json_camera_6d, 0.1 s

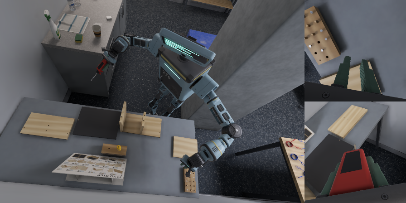R -402 -273 1159, -69 68 25, -62 -73 29, 42. L 231 471 1068, -22 53 82, -75 -63 21, 20. Base. Camera 2058, 15 -47 -87
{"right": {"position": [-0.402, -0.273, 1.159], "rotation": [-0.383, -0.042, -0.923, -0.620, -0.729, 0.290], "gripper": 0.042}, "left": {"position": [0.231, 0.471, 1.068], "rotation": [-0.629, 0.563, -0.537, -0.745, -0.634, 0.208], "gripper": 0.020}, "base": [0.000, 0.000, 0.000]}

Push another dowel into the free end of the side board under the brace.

{"right": {"position": [-0.402, -0.273, 1.158], "rotation": [-0.382, -0.042, -0.923, -0.619, -0.730, 0.290], "gripper": 0.032}, "left": {"position": [0.260, 0.512, 1.074], "rotation": [-0.617, 0.598, -0.511, -0.763, -0.613, 0.205], "gripper": 0.020}, "base": [0.000, 0.000, 0.000]}
